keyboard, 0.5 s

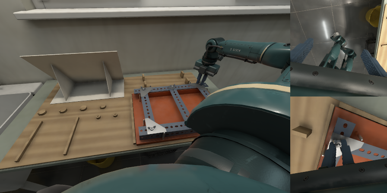R 323 389 540, 0 100 0, 65 0 -76, 14. L -441 192 -119, 0 100 1, 22 -1 98, 110. Base. Head -39 43. Camera 481, 0 68 73, 100 0 0

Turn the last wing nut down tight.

R> s1 q18 z23
